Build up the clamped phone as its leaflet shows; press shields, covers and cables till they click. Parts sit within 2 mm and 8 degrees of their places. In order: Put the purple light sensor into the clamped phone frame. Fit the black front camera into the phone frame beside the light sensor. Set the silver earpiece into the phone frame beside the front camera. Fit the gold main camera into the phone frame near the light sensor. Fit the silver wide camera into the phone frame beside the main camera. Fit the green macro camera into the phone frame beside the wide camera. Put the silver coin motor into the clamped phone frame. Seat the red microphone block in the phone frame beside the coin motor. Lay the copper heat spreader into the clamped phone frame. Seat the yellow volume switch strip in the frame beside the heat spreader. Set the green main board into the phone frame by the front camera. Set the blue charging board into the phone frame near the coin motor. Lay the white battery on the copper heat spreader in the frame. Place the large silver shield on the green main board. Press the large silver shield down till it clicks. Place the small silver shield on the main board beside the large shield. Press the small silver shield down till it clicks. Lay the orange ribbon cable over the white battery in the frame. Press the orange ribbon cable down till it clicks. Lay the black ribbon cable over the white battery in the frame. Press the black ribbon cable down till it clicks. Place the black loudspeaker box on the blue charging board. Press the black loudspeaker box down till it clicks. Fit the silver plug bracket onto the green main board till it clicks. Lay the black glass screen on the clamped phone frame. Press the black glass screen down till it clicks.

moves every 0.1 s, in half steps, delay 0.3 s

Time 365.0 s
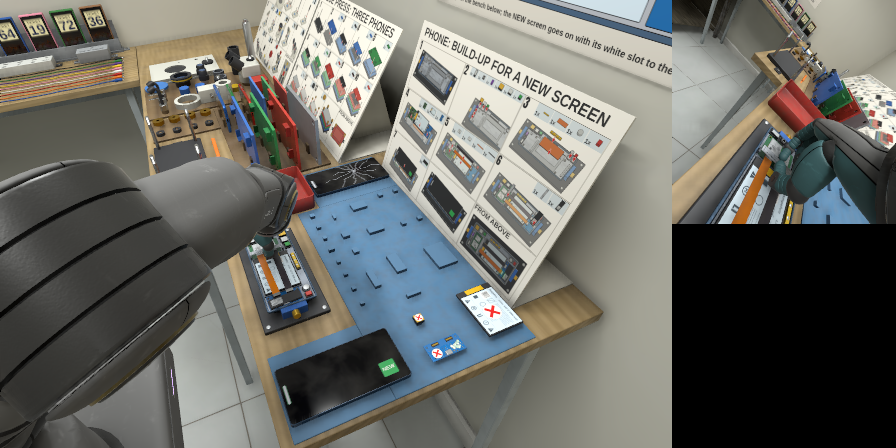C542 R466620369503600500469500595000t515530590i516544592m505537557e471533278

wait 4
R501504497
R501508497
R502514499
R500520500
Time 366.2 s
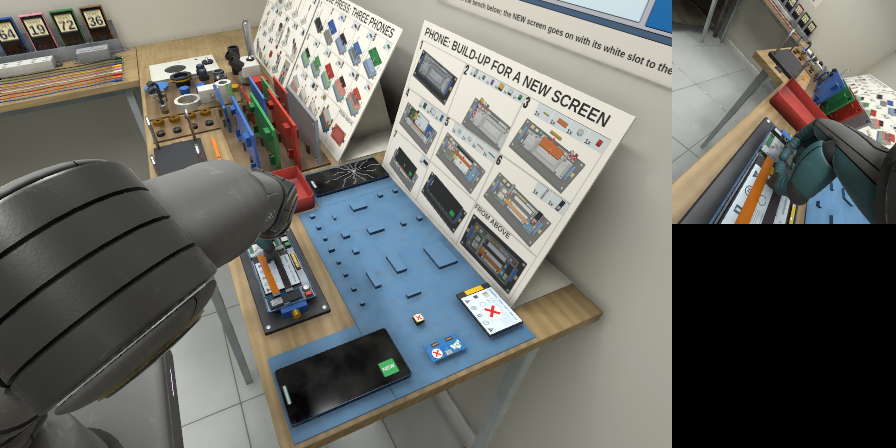C542 R466621370503600501469500595000t515529589i516544590m505537557e472533279

R501500497
R501496497
R501496497
R501496497
hold
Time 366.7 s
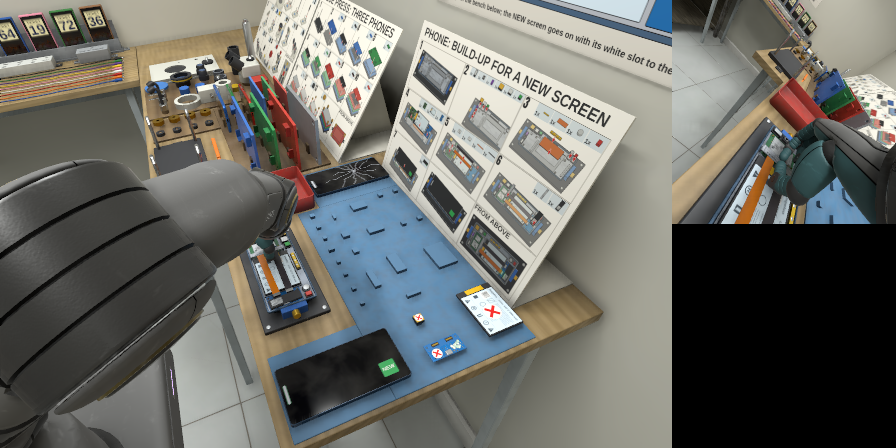C542 R466621370503600500469500595000t515530590i516544591m505537557e471533279

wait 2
Rt500501499i500498499
Rt500500499i500499500
Rt500499500i500501500
Rt500498500i500502500
Rt500497500i500503500
Rt500496500i499504500
R500496500t500496500i499505500
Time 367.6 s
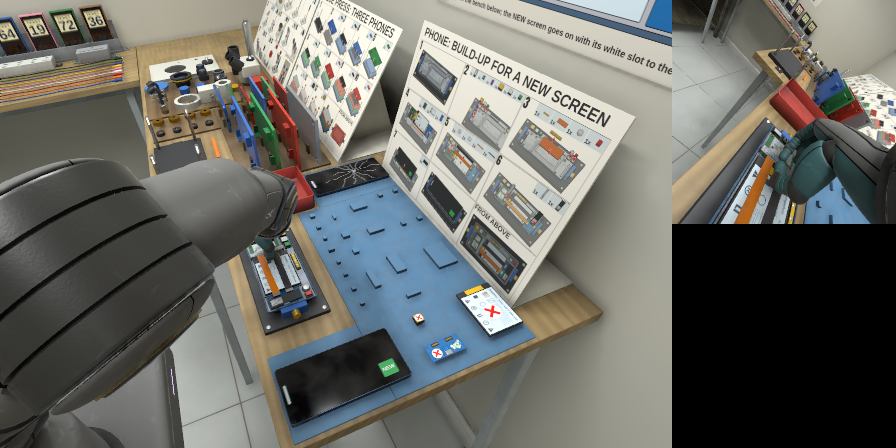C542 R466621369503600500469501595000t514530590i516545592m505537557e471533278

Rt500499500i499505500m500500502
Rm500499503
Rm500499503
Rm500499503
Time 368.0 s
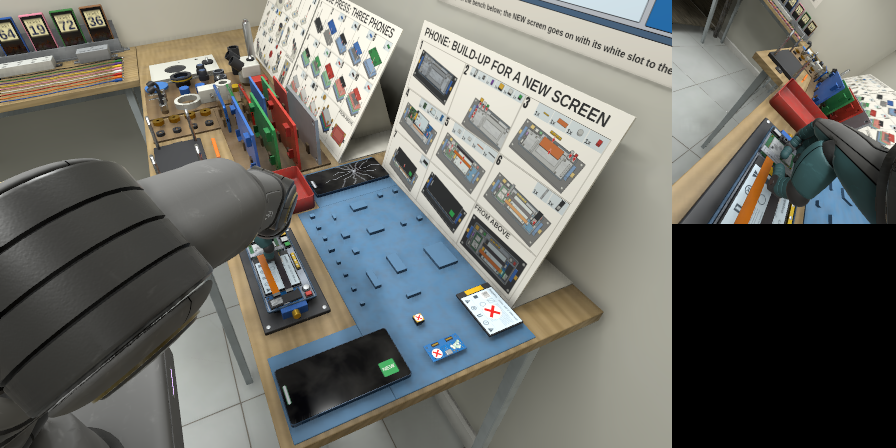C542 R466620369503600500469501595005t514526590i515550592m505537558e471533278

R502496499m500500502
R503488501
R507478500499500503500
R508476502
R510480501499500506500
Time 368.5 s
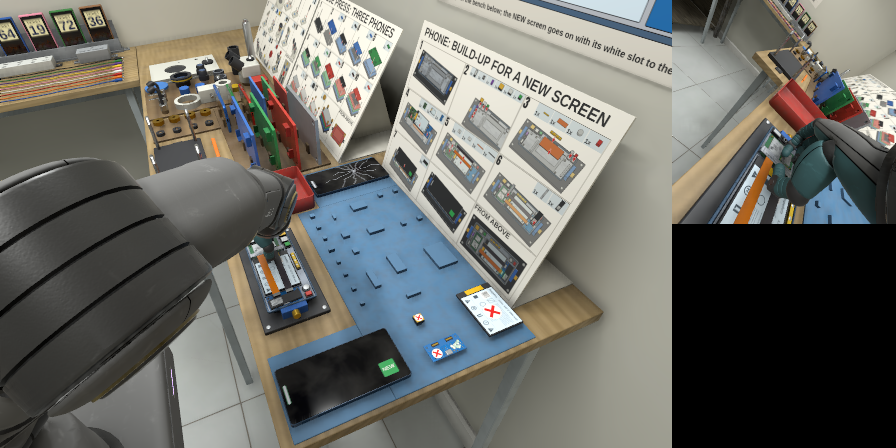C542 R466620369503600500469501595005t514527590i515552592m505536562e471533278

R507486500
hold
hold
hold
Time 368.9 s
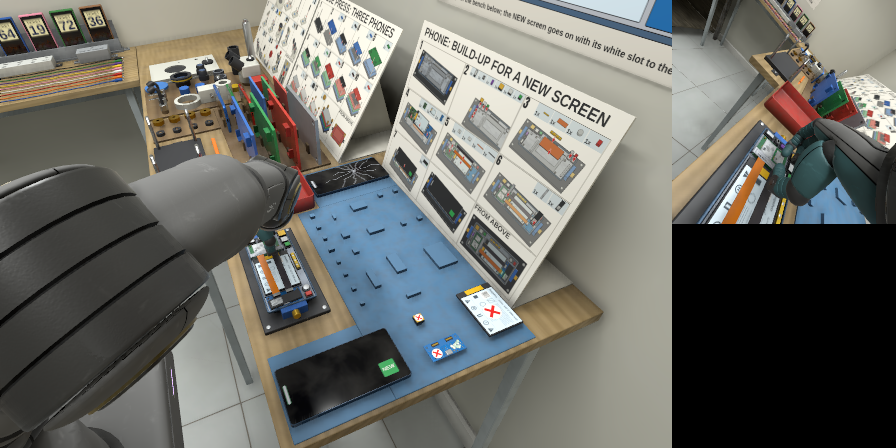C542 R467617370501600500469500595005t514527590i515552592m505536562e472533276

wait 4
R502496499t500494500i500505499
R502492496t499489500i499511499
R509488485t499485501i498516500m500500501
R519486466t499484505i498518506
R538490437500498500500t499484510i499518512
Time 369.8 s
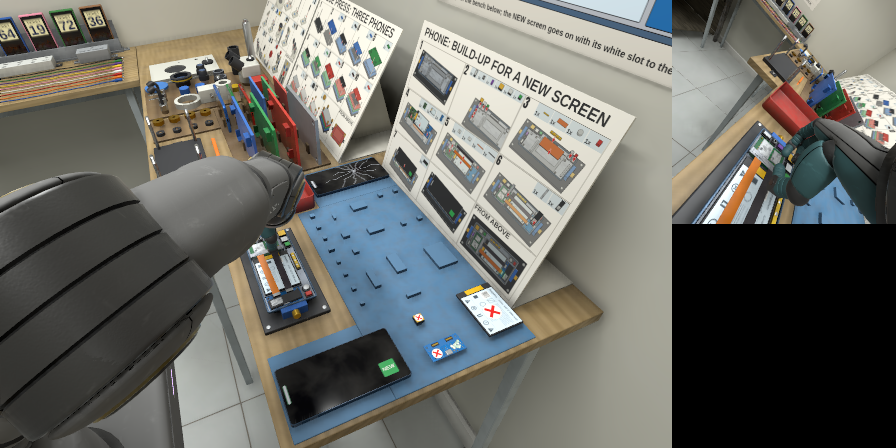C542 R467616370500600500469500595008t514524590i515555592m505536562e471533276

R553494413500496500500t500484512i500518512
R566498393500494500500t501484509i500513507
R570498383500494500500t501489504
R572500379t499494501
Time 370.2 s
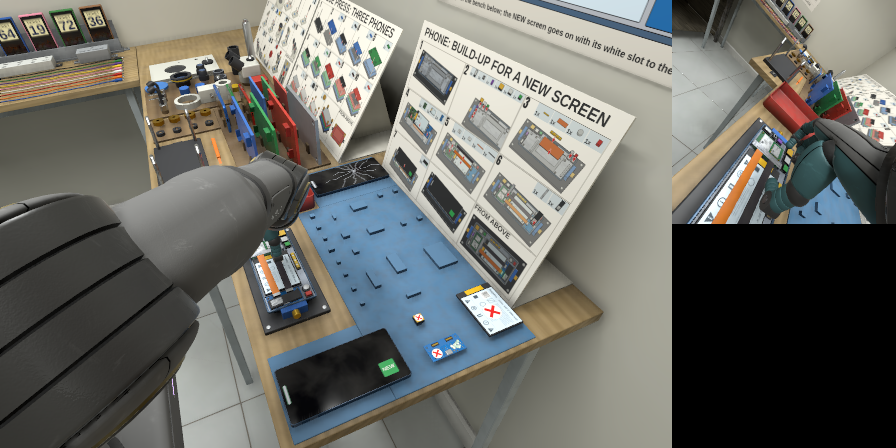C542 R471614363500600500468500595039t513505598i512577601m505536563e471534267

R573500377498496501500t499498500
R574502378498494501500
R573506381e475542425
R566520393500494500500
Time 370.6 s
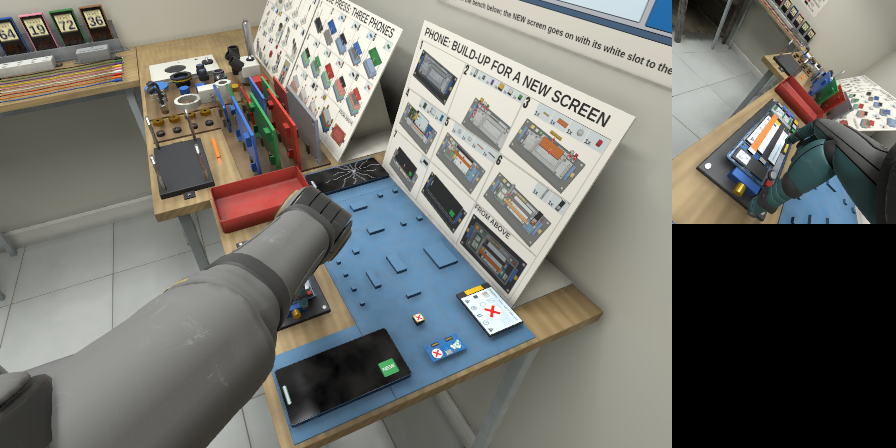C542 R483614343501600500465500594056t513492604i513585605m505536563e468540248

R555532409
R538534437
R522528464497498499500
R509514485
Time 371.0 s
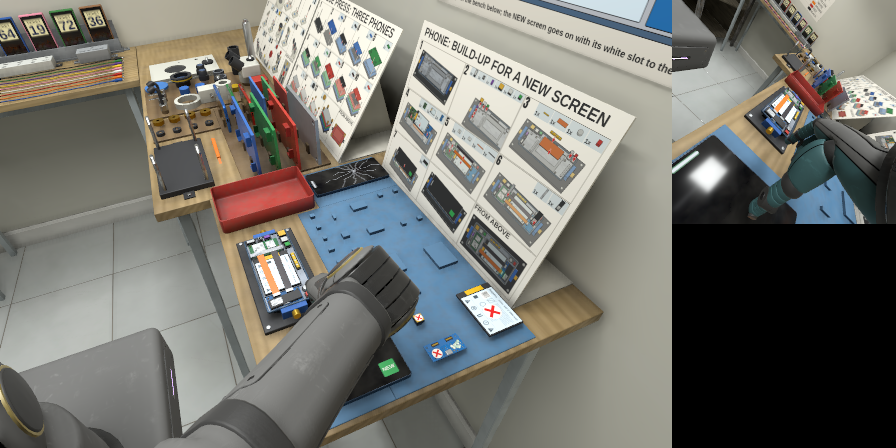C542 R496616321500600501462499592056t513492604i513585605m505536563e464548237

R504506495
hold
hold
hold
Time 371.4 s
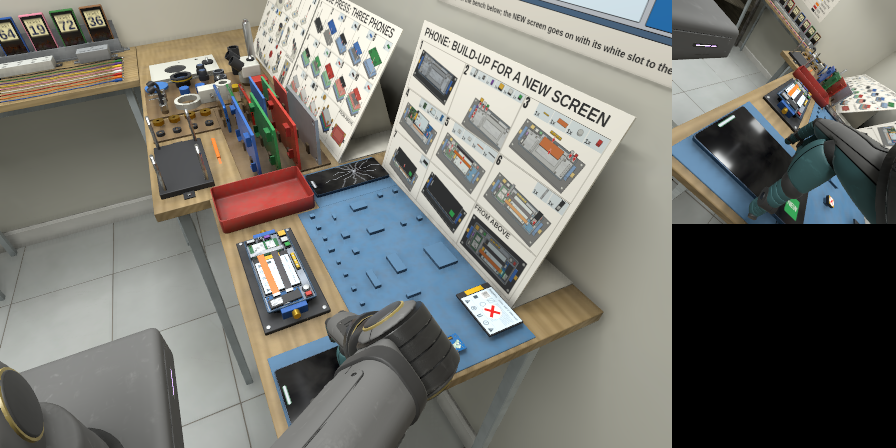C542 R498620316500600500461500592056t513492604i513585605m505536563e464550235

R500500500
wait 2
R497504502
R494508502
R489516502
R489520502
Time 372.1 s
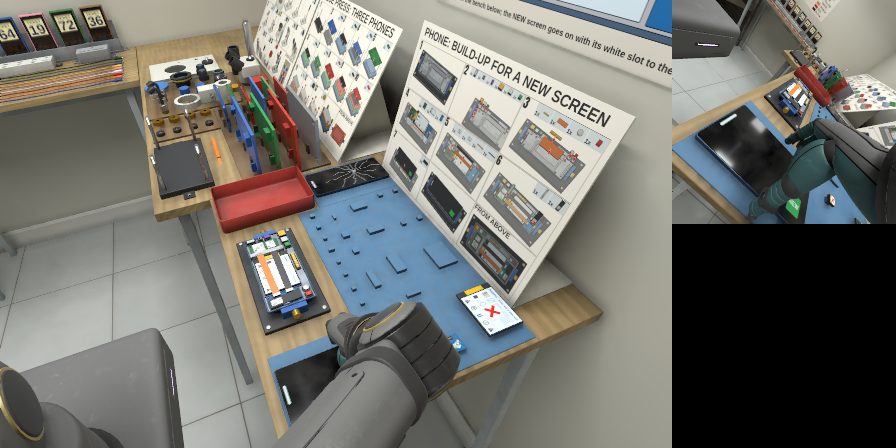C542 R498620316501600500461500592056t513492604i513585605m505536563e464549235

R492518503
R496512500
hold
R500502500
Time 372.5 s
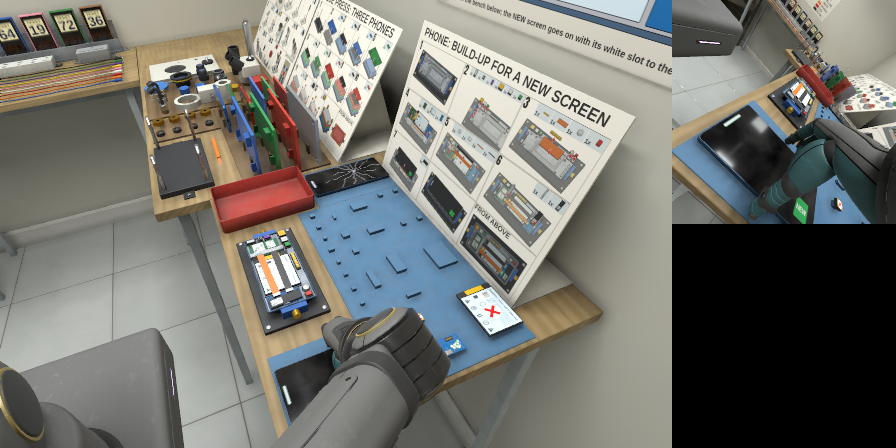C542 R497623316501600500461500592056t513492604i513585605m505536563e464550235

hold
hold
Ri500503499
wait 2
Rt500506500i500495500
Rt500507499i500495501
Rt500507498i500495500
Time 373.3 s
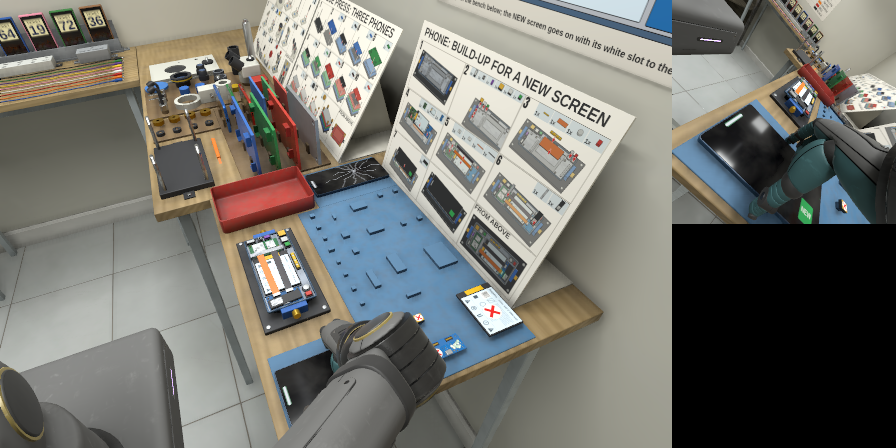C542 R496624316501600500461500592057t513492604i512587605m505536563e464550235

Rt500505501
Rt500510503i501492502m500500498
Rt500517504i500485503m500500497
Rt501519503i501484502
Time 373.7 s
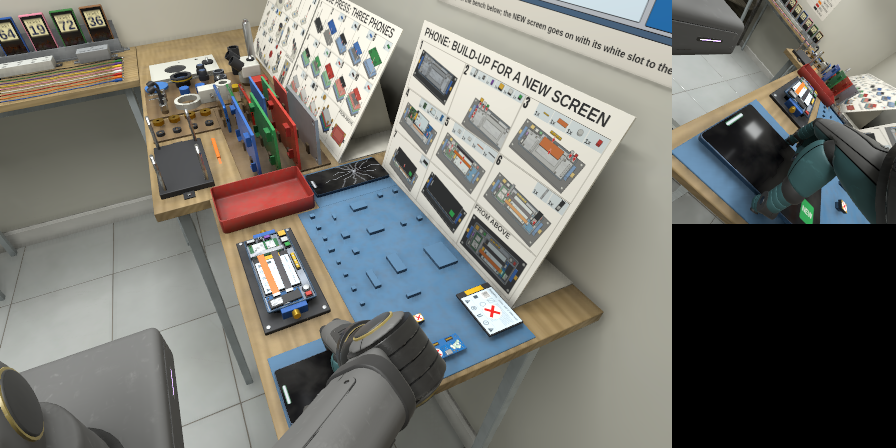C542 R496624316501600500461500592052t513495603i512583606m505536563e464550235

Rt500520502m500500497
R502496499i501484502m500500497
R500486500
R501470502500502500500t501518501m500500497
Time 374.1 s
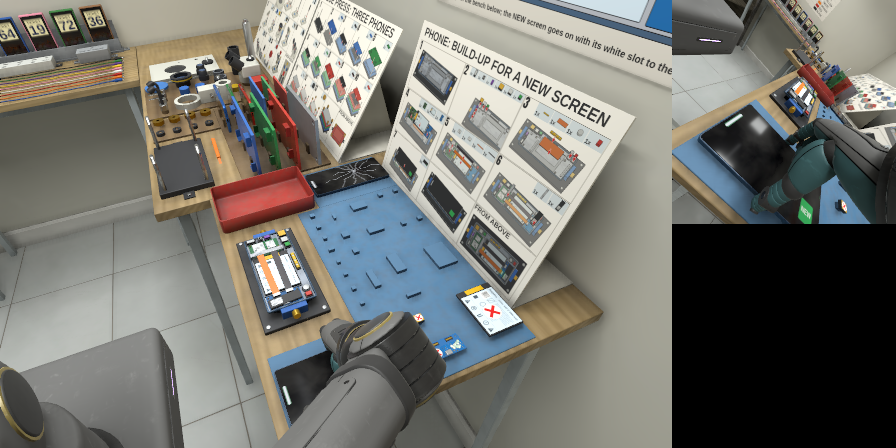C542 R496624316500600500461500592051t513496605i513582606m505536560e464550235

R500454504500504500500
R502452518500514500500
R502464537500530500500m500500498
R501482561500548500500
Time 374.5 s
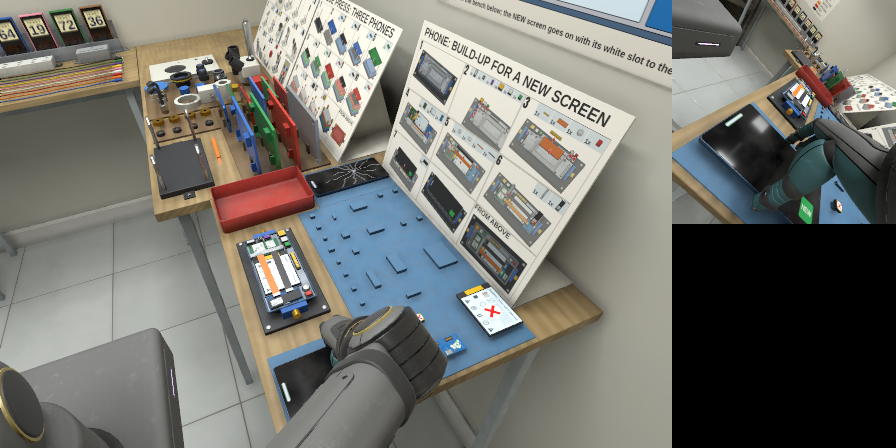C542 R496618316501600500463500593050t513497605i513583606m505536556e463548235

R499494579500564500500
R493498588500572500500m500501498
R487500590500576500500
R477500586500578500500
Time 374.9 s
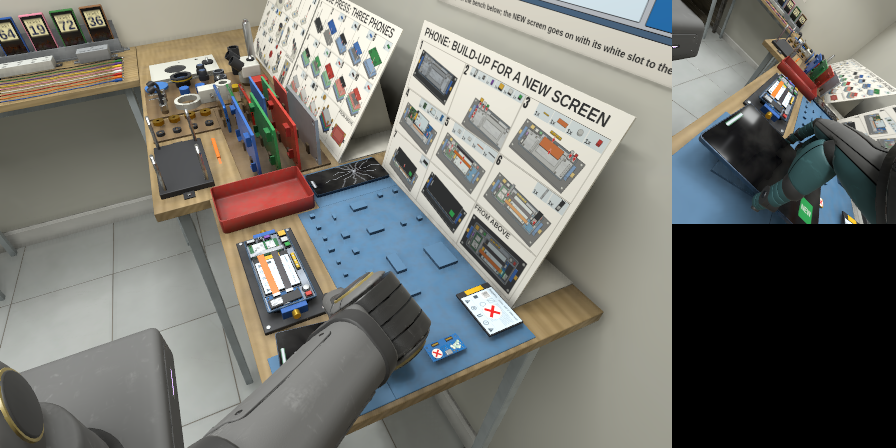C542 R497615325500600499486501599050t513497605i513583606m505536554e461540240

R468502583500578500500
R467500567502568499500
R474498545503546498500
R483496525503528498500
